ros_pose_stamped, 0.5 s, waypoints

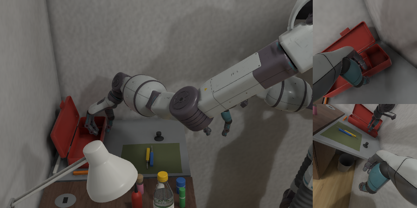R 398 -102 34, 0 0 -100, 99 11 0, 46, tips 21 25 153, 30 92 154, 6 91 154. L 861 55 47, 1 0 -100, -93 -36 -1, 26, tips 21 -35 153, 30 -81 155, 5 -81 154. Base. Camera 1 1491 1043, 34 -81 -47, -93 -37 -4
right_pose: {position: {x: 0.3976, y: -0.1024, z: 0.0340}, orientation: {x: 0.666, y: 0.746, z: -0.002, w: 0.001}}
right_gripper: {position: 0.0460}
right_thumb: {thumb_x: 0.0213, thumb_y: 0.0250, thumb_z: 0.1534}
right_index: {index_x: 0.0297, index_y: 0.0916, index_z: 0.1545}
right_middle: {middle_x: 0.0059, middle_y: 0.0912, middle_z: 0.1543}
left_pose: {position: {x: 0.8610, y: 0.0548, z: 0.0470}, orientation: {x: -0.824, y: 0.566, z: -0.002, w: 0.004}}
left_gripper: {position: 0.0262}
left_thumb: {thumb_x: 0.0214, thumb_y: -0.0345, thumb_z: 0.1532}
left_index: {index_x: 0.0300, index_y: -0.0810, index_z: 0.1546}
left_middle: {middle_x: 0.0052, middle_y: -0.0812, middle_z: 0.1545}
base: {forward: 0.0000, left: 0.0000, turn_left: 0.000}

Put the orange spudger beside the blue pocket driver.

right_pose: {position: {x: 0.3975, y: -0.1024, z: 0.0338}, orientation: {x: 0.666, y: 0.746, z: -0.002, w: 0.000}}
right_gripper: {position: 0.0458}
right_thumb: {thumb_x: 0.0215, thumb_y: 0.0249, thumb_z: 0.1534}
right_index: {index_x: 0.0297, index_y: 0.0917, index_z: 0.1545}
right_middle: {middle_x: 0.0059, middle_y: 0.0913, middle_z: 0.1542}
left_pose: {position: {x: 0.8596, y: 0.0553, z: 0.0462}, orientation: {x: -0.825, y: 0.566, z: -0.002, w: 0.004}}
left_gripper: {position: 0.0165}
left_thumb: {thumb_x: 0.0214, thumb_y: -0.0395, thumb_z: 0.1532}
left_index: {index_x: 0.0300, index_y: -0.0758, index_z: 0.1546}
left_middle: {middle_x: 0.0058, middle_y: -0.0760, middle_z: 0.1545}
